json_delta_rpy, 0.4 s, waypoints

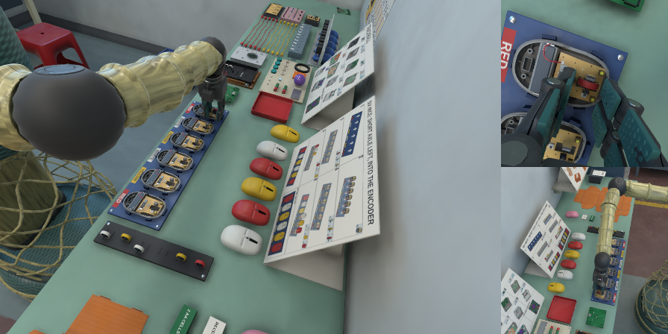R 598 323 40, 0 19 -98, 100 0 0, 31. Camera 836 -396 632, -7 66 -75, 96 25 13

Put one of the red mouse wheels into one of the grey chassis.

{"arm": {"position": {"x": 1.0, "y": -1.7, "z": -0.4}, "rotation": {"roll": -0.1, "pitch": 0.0, "yaw": -0.5}}}
